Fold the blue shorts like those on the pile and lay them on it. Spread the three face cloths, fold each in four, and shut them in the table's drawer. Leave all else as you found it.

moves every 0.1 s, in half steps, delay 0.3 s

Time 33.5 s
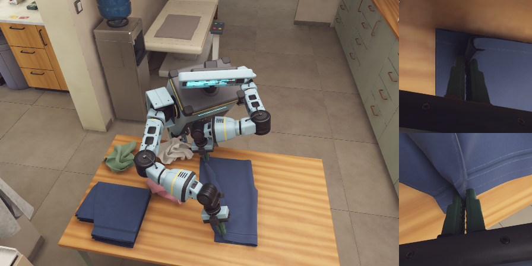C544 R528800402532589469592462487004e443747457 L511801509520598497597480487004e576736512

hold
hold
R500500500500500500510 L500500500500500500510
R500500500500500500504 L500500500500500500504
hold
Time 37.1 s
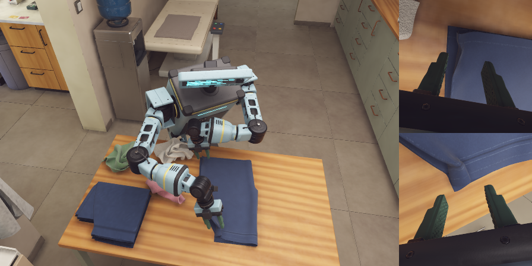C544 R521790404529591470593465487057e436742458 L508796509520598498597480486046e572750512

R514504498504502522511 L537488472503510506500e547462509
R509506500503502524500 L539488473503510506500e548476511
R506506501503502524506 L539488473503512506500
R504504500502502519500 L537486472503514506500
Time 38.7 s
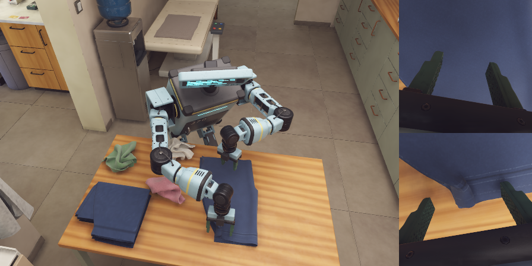C544 R524802403496597475599500484089e460742457 L540786485504600500579497438062e604738521

R462504503 L533494467502532501500
R460502504 L533494467502532501500
R457502505 L532494469501530503503
R459502506 L532496469499530502500
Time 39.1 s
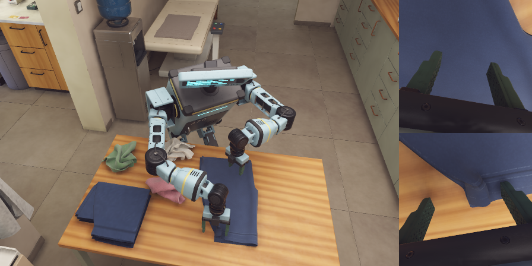C544 R518803404496597475599500484089e455743456 L548785478502600500562499422061e607738523

R463502506e462492503 L529498470500532500500
R471500503 L527498474502532501500
R478496504 L524500474502532501500
R481492506 L524502474500532500500
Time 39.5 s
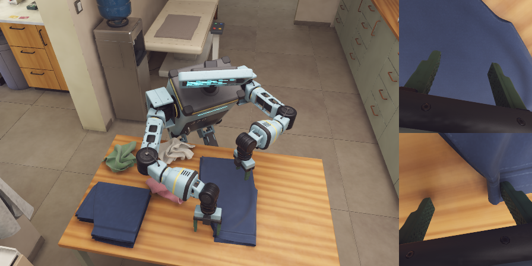C544 R509804405496597475599500484089e445743457 L555784471501600500542500409064e609738524

R485484508 L524502476500532500500
R487476511 L523500478500530500500
R488470514 L521502477500530500500
R491464518 L520504479500532500500
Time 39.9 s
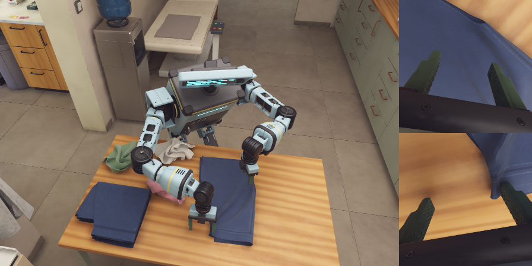C544 R504802407496597475599500484089e440741457 L560784465500600501519501402064e608737524

R495462518 L516504481500532500500
R497468514 L515502485500524500500
R497478510 L510502489500516500500
R499488506 L505502496500510500500
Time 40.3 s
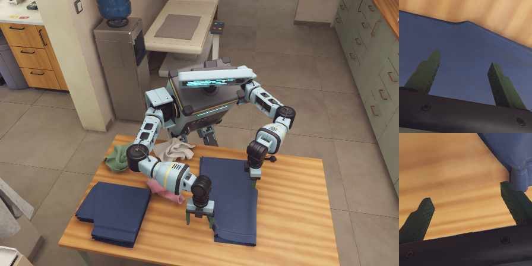C544 R502795410496597475599500484089e436739458 L565785460500600501495501400064e607737523

L501502498
R500500500
hold
R502500501
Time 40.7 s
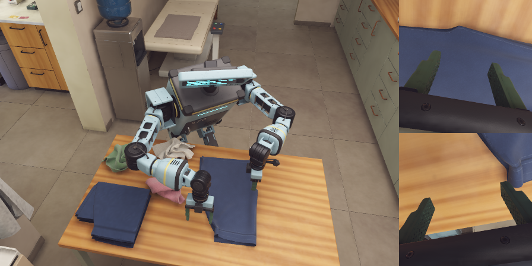C544 R502791412496597475599500484089e434736458 L567785458500600501483501401064e607738523

R503496508500494500500
R503494515501486503497
R504490522504480505500
R507486531506474505500
R507484535504472505500
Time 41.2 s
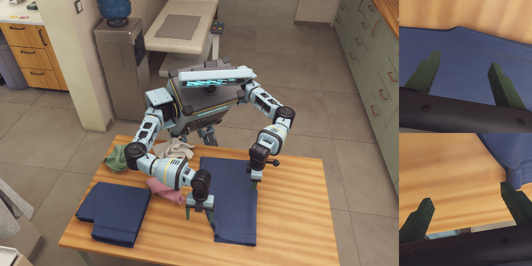C544 R502790413496597475599500487089e434736458 L567785458500600501484501401064e607738523

R507486535505472503496
R507488535507472504500
R507488535506470505500
R507490535506470505500e497490501
